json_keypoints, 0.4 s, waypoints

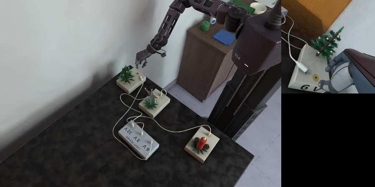R 475 -366 1091, 23 3 -97, 97 -3 23, 13, tips 13 22 104, 13 57 105, 5 37 62, -8 34 55, -18 33 50. Base. Camera 843 434 2071, -24 -52 -82, -91 42 0
{"arm": {"points": [447.2, -369.4, 1207.5, 458.9, -365.0, 1087.1, 490.7, -366.1, 1094.5], "thumb": [12.6, 21.6, 104.3], "index": [12.9, 57.0, 105.2], "middle": [5.4, 36.6, 62.1], "ring": [-8.2, 34.1, 55.3], "little": [-18.2, 33.0, 49.7]}, "base": [0.0, 0.0, 0.000]}

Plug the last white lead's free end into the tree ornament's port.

{"arm": {"points": [455.4, -294.8, 1198.2, 457.0, -339.8, 1085.8, 488.9, -335.4, 1089.2], "thumb": [12.6, 21.4, 104.3], "index": [12.6, 56.7, 104.8], "middle": [5.3, 36.6, 62.0], "ring": [-8.2, 34.2, 54.8], "little": [-18.0, 33.0, 49.5]}}
